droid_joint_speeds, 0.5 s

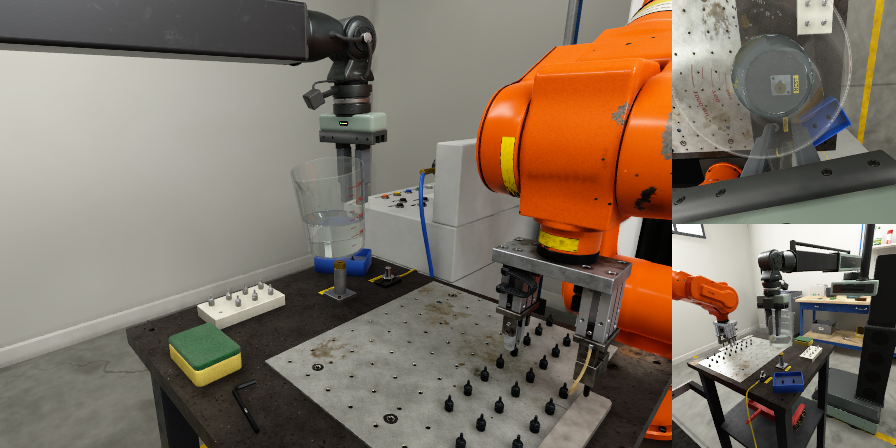R joints -82 342 1 -87 -18, 160 870 181, -1 6 -100, -98 -18 0, 22. Torso joints 837. Camera 681 358 339, -71 64 -28, 67 74 -1

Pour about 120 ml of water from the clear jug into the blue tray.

[0.17, -0.041, -0.09, -0.29, 0.06, 1.00, -0.001]
